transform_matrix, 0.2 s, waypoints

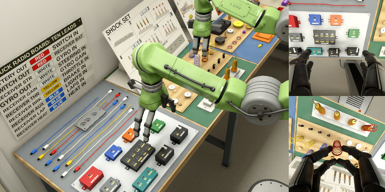R 543 -91 149, 2 0 -100, -36 93 -1, 19, tips 19 -17 147, 18 18 146, -18 6 142, -18 -7 143. L 472 311 152, 0 0 -100, 0 -100 0, 126, tips 18 74 147, 18 -74 147, -18 -74 147, -18 74 147. Base. Camera 34 832 910, 49 -54 -69, -79 -61 -8
right matrix: -0.932 -0.362 0.017 0.543 -0.362 0.932 -0.004 -0.091 -0.014 -0.009 -1.000 0.149; gripper: 0.019; thumb: 0.019 -0.017 0.147; index: 0.018 0.018 0.146; middle: -0.018 0.006 0.142; ring: -0.018 -0.007 0.143
left matrix: 1.000 0.000 0.000 0.472 0.000 -1.000 -0.002 0.311 0.000 0.002 -1.000 0.152; gripper: 0.126; thumb: 0.018 0.074 0.147; index: 0.018 -0.074 0.147; middle: -0.018 -0.074 0.147; ring: -0.018 0.074 0.147
base: 0.000 0.000 0.000

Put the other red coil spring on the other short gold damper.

right matrix: -0.953 -0.304 -0.003 0.493 -0.304 0.953 0.002 -0.072 0.002 0.003 -1.000 0.155; gripper: 0.005; thumb: 0.019 -0.008 0.144; index: 0.018 0.004 0.141; middle: -0.018 0.005 0.142; ring: -0.018 -0.006 0.141
left matrix: 1.000 0.000 0.002 0.473 0.000 -1.000 -0.001 0.311 0.002 0.001 -1.000 0.151
